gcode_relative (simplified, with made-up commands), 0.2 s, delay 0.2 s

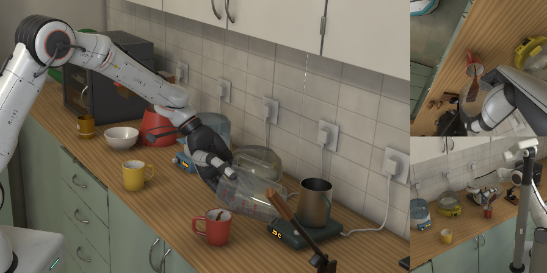R 565 364 170, 75 -62 -23, 12 48 -87, 114, tips 21 5 177, 30 147 178, 6 134 178, -18 134 173, -39 134 153. Camera 732 -897 797, -18 92 -36, 98 20 3

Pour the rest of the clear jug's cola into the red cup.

G91 G1 X-1.7 Y0.8 Z-0.1 A-0.2 B-1.6 C0.4 S99.1
M100 (thumb) 1.4 0.1 -0.1
